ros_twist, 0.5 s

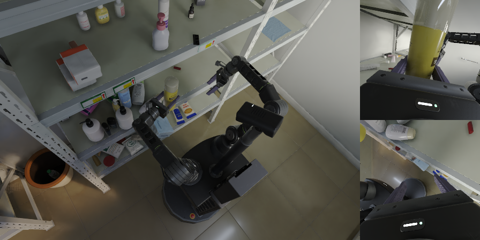R 398 -240 1190, 21 41 -89, 71 -68 -15, 88. L 425 44 1309, 27 -96 0, -96 -27 0, 65. Camera -88 498 2312, 32 -35 -88, -59 -80 10

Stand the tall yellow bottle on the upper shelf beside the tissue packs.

right_twist: {linear: {x: -0.001, y: 0.000, z: 0.000}, angular: {x: 0.00, y: 0.00, z: 0.00}}
right_gripper: {position: 0.088}
left_twist: {linear: {x: 0.009, y: 0.122, z: 0.208}, angular: {x: -0.01, y: 0.00, z: 0.40}}
left_gripper: {position: 0.052}
